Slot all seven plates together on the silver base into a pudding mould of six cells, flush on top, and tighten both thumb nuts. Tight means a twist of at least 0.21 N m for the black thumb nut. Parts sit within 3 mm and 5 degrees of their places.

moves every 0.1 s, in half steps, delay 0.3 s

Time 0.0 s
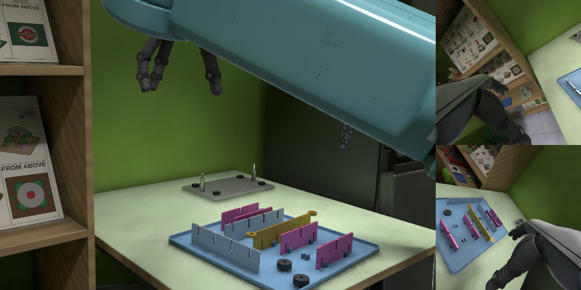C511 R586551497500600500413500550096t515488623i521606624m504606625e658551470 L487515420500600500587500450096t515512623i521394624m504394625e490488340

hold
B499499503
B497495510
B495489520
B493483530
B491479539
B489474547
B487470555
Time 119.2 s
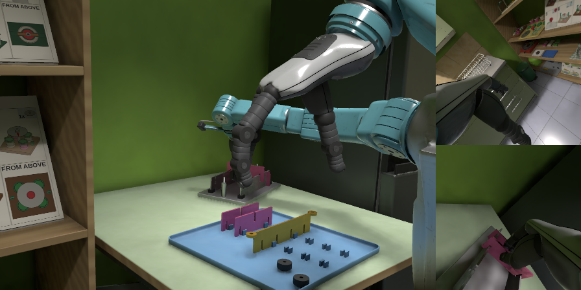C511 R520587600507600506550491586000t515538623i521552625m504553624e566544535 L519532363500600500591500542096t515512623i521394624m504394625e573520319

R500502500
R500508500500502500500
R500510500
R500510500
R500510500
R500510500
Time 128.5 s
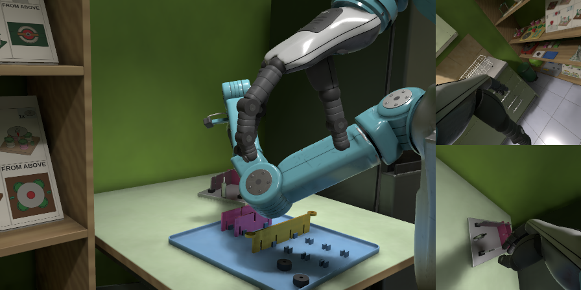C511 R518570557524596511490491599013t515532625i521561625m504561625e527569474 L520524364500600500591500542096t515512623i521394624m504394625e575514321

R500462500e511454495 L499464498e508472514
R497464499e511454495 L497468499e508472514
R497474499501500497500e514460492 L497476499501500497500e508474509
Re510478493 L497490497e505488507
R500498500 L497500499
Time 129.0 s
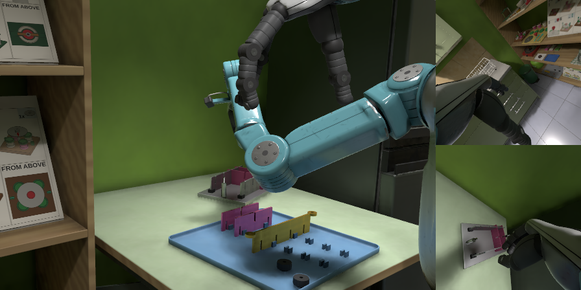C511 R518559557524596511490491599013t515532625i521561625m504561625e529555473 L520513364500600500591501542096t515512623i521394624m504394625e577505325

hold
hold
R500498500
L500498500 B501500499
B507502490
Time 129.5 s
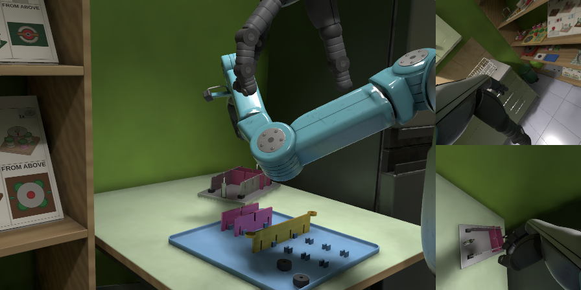C511 R518555557525596511490491599013t515532625i521561625m504561625e531550472 L519510363501600500591499542096t515512623i521394624m504394625e579502326

B517505475
B526508462
B528508459
B521506469
hold
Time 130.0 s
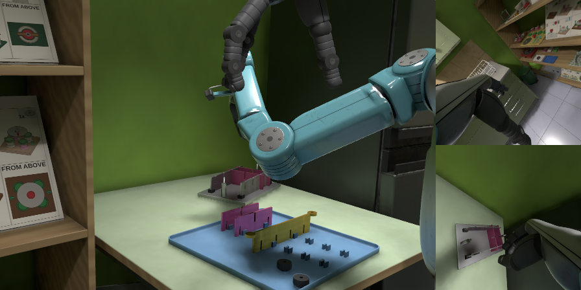C511 R520554559525596510494491599013t515532625i521561625m504561625e530550473 L515509366501600500592500539096t515512623i521394624m504394625e572502326

hold
hold
R500500500
hold
hold
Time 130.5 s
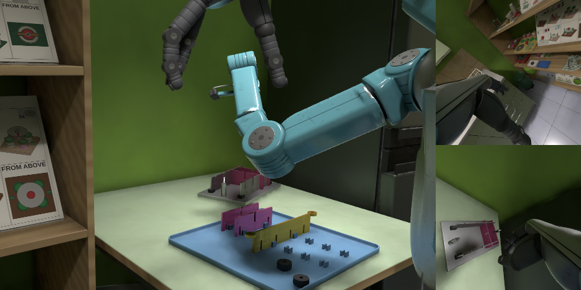C511 R525555563526596508502491600013t515532625i521561625m504561625e528550477 L502510371501600500595499530096t515512623i521394624m504394625e557502327

hold
hold
R498502501500498500500
R497506503499494498500
R495510509499488498500e511516510
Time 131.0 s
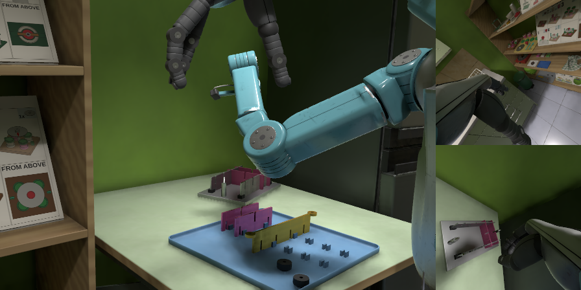C511 R526555563526596508502491600013t515532625i521561625m504561625e528550477 L503510371501600500595499530096t515512623i521394624m504394625e558502327

R494514511499484498500e518522516
R493516514500480496500e521524517
R491518515500476496500e524526520
R489522516500470496500e527532523
R488522518499466494500e532534528
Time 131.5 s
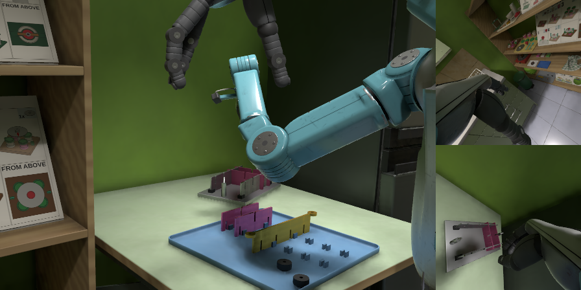C511 R524557565527596510492492599013t515532625i521561625m504561625e530552479 L503510371501600500595499530096t515512623i521394624m504394625e558502327

R489522520500462491500e538534532
R488524518502456490500e546534535
R488524518502452488500e551534537
R488524516501448487500e555530541
R488522512502444484500e559528544
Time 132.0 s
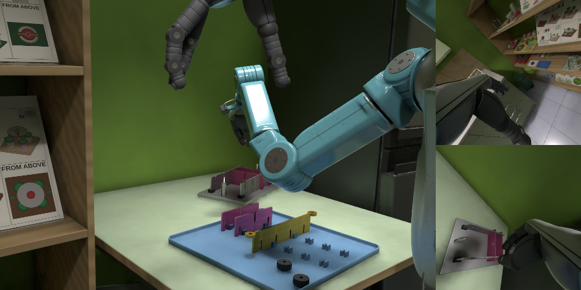C511 R522563570529594519462493592013t515532625i521561625m504561625e538560486 L503510371501600500595499530096t515512623i521394624m504394625e558502327

R490520507504440483500e564524546
R490518502503436481500e568520547
R491518500504432479500e570512550
R491514495505426476500e572504554
R491508489506420473500e570494557
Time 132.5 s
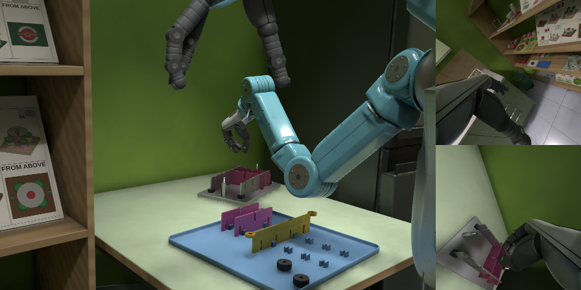C511 R518568574529588537421500561013t515532625i521561625m504561625e554569497 L503510371501600500595499530096t515512623i521394624m504394625e558502327

R491504484508414473500e569484557
R490504476510412472500e564476557
R491504469508410473500e561468554
R495506459505410472500e555460552
R500508450501410473500e550456550
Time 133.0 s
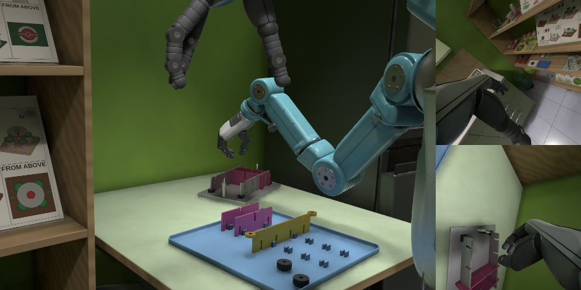C511 R515570572514579559403522494013t515532625i521561625m504561625e572568511 L503510371501600500595499530096t515512623i521394624m504394625e558502327

R503510442499410477500e545452548
R506508439495412478500e538450542
R510506432489414481500e530446539
R515506428487418484500e526446534
R521506428483422486500e520446531
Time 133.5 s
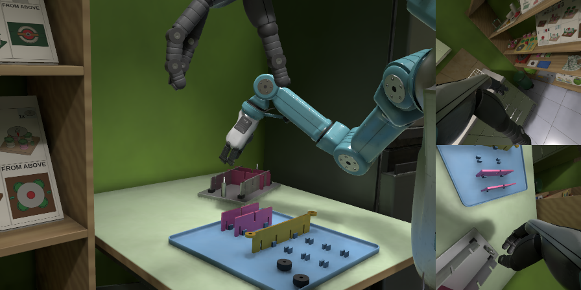C511 R513572559481578560446543428013t515532625i521561625m504561625e587558524 L503510371501600500595499530096t515512623i521394624m504394625e558502327

R523504429479428487500e514446527
R525502428476434489500e508450523
R526498430474440491500e502454519
R526494434473446494500e500458515
R526492440472452495500e499460513
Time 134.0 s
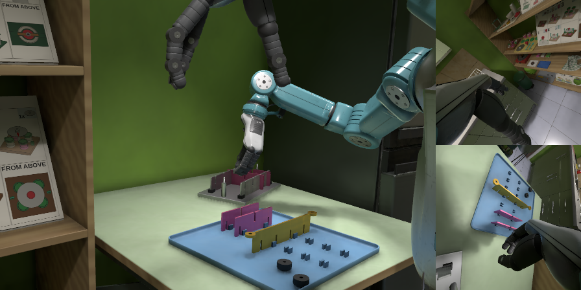C511 R517574538460588526514534407013t515532625i521561625m504561625e594544533 L503510371501600500595499530096t515512623i521394624m504394625e558502327

R524492446472458495500e494464511
R520490452474464496500e492472508
R518490457477472497500e494474507
R517492464478478499500e492478506
R514492472481482497500e493486503
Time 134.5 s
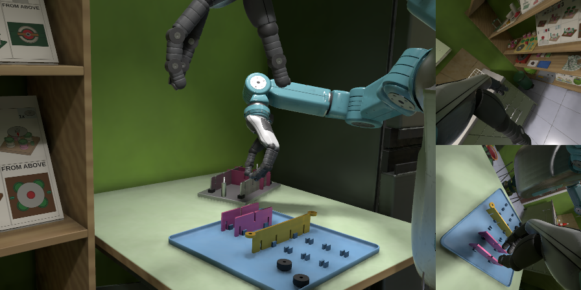C511 R523573520461591485556511418013t515532625i521561625m504561625e594533537 L503510371501600500595499530096t515512623i521394624m504394625e558502327

R510492478484486498500e495488502
R506494484489490500500e495488502
R503496492494494501500
R503498497
hold
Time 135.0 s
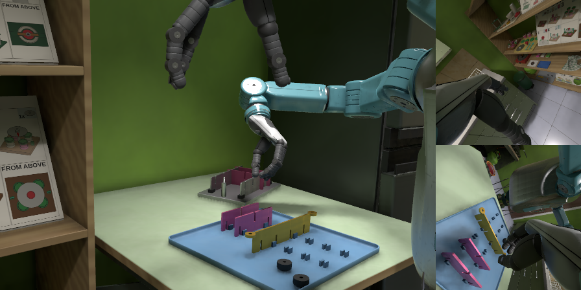C511 R527570511467587463570496428013t515532625i521561625m504561625e593528538 L503510371501600500595499530096t515512623i521394624m504394625e558502327

hold
hold
R500506500e496526495 L500506500
R498518501e492580482 L497520499e494518496
R497534499501500497500e484624468 L495536498e492530491
R497546499e480626463 L496546500e490534487
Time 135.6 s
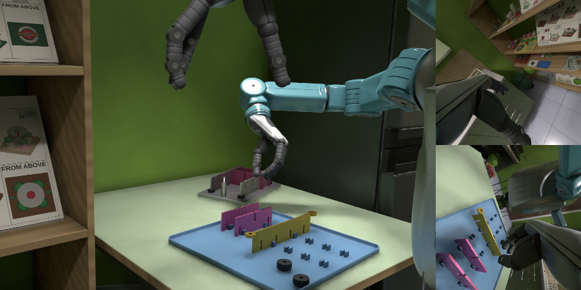C511 R528570510467586461571495430013t515532625i521561625m504561625e592527538 L503510371501600500595499530096t515512623i521394624m504394625e558502327

R499546498e487590475 L500546500e490534487
R500536500e495554489 L503534501e489528490
R502520499499500503500e501528497 L505516502e492514492
R500506500e502512499
L503498501
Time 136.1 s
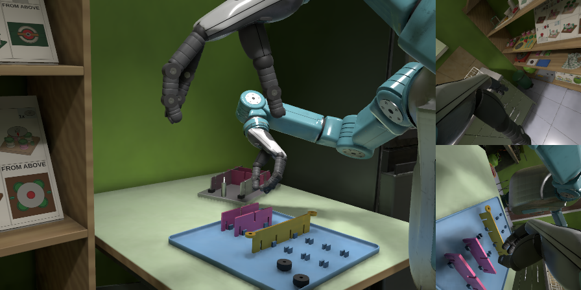C511 R527579510468587462571495430013t515532625i521561625m504561625e589552532 L502519371501600500595499530096t515512623i521394624m504394625e555510324

hold
L500502500
hold
R500504500
R500510500e504490505
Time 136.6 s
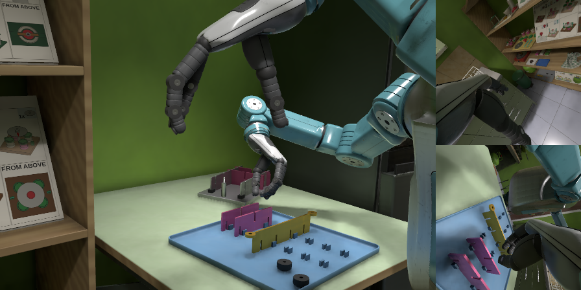C511 R528581510467586461571495430013t515532625i521561625m504561625e589556531 L503521371501600500595499530096t515512623i521394624m504394625e555511324

R500518500e505486507
R500526500501500497500e508482508
R500530500e506480508
R501532502e510478509
R501534502e508480508
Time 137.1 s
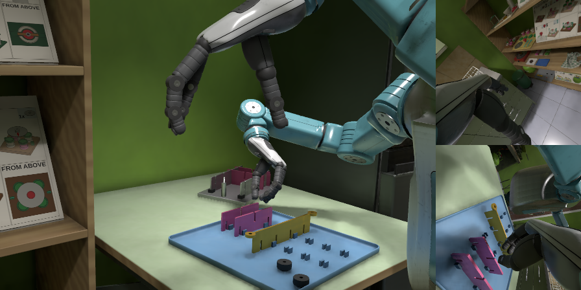C511 R527584510468586461571495430013t515532625i521561625m504561625e590555532 L503521371501600500595499530096t515512623i521394624m504394625e555511324

R500534500e504486505
R500530500e503496501
R500524500500502500500e502502499
R500516500e502502499
hold
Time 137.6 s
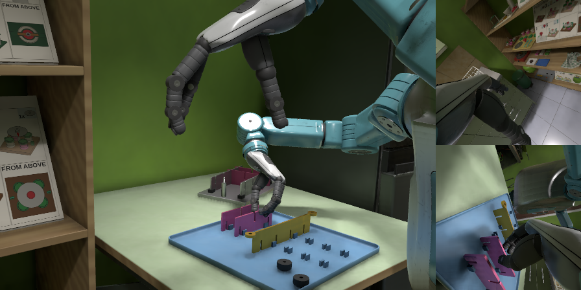C511 R528593510468587462571495430013t515532625i521561625m504561625e591550534 L503521371501600500595499530096t515512623i521394624m504394625e555511324

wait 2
Rt500506500i500495500m500496501
hold
Rt500506500i500495500m500495500
Rt500506500i500495500m500494500
Rt500505500i500495500m500494500
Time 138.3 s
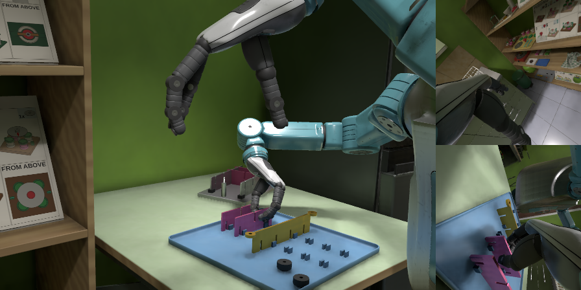C511 R528596510468587462570495429013t515533625i521561625m504561625e591550534 L503521371501600500595499530096t515512623i521394624m504394625e555511324

Rt500502500m500499500
Rt501508497i500497498m500499498
Rt501513495i500495497m500498497
Rt502516493i499493496m500496497
Rt501514495i499492497
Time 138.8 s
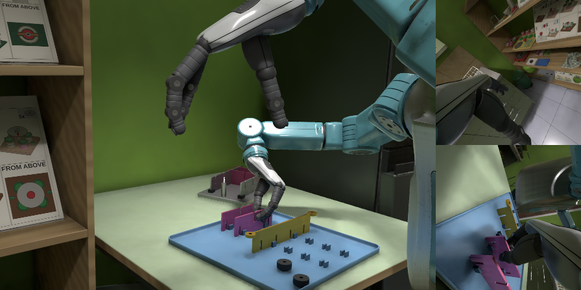C511 R528596510468587462570495429001t515538626i521554626m504554626e591550534 L503521371501600500595499530096t515512623i521394624m504394625e555511324

R500494500m501495498
R500482500
R500464500
R500444500e501476508
R502430504e500468511
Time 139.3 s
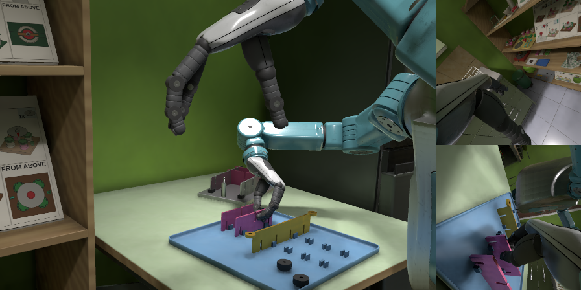C511 R528596510468587462570495429000t515541624i521554625m504555625e591550534 L503521371501600500595499530096t515512623i521394624m504394625e555511324

R501428508500504500500e501474508
R498440525500514500500
R495460553498528501500
R495480579498540501500
R493492595500548500500
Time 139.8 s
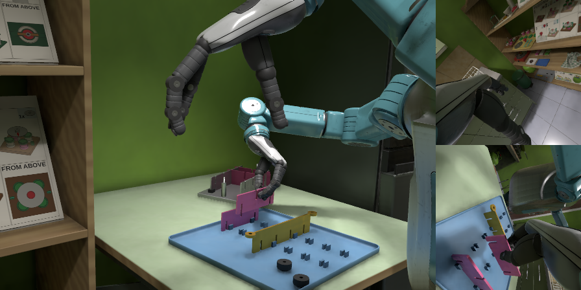C511 R528581511468587463570495428000t515541624i521555625m505556625e592545536 L503521371501600500595499530096t515512623i521394624m504394625e555511324

R492498602500554500500e513496501
R491502604500556500500e512492502
R492502606502556499500e504496500
R491502604503556501500e499496503
R491500604503556501500e493490505
